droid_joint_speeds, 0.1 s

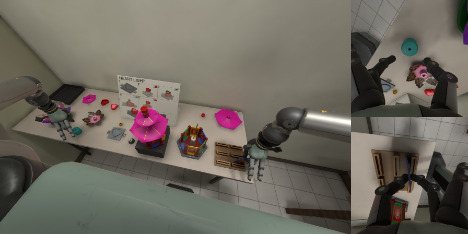R joints 102 56 -127 121 -66 -3 -40, 391 -297 882, -9 -1 -100, -98 -19 9, 0, tips 0 -9 144, 23 98 133, 0 7 146, -23 98 133. L joints 90 75 -124 48 -65 22 -75, 371 753 865, -2 -2 -100, 79 61 -3, 62, tips 0 41 145, 23 -103 129, 0 -39 147, -23 -103 129. Torso joints 781. Base. Head 13 53. Camera 126 18 1499, 58 13 -81, 22 -98 0

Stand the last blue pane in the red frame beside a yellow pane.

[0.19, 0.08, 0.08, 0.14, -0.19, 0.14, 0.08, 1.00, 0.000, 0.000, 0.000, 0.000, -0.012, 0.011, 0.000, 0.000, 0.000, 0.000, -0.028, 0.023, 0.00, 0.00, 0.00, 0.00, 0.00, 0.00, 0.00, 0.51, 0.000, 0.000, 0.000, 0.000, 0.000, 0.000, 0.000, 0.000, 0.000, 0.000, 0.000, 0.000, 0.001, 0.000, 0.000, 0.00, 0.00, 0.00]
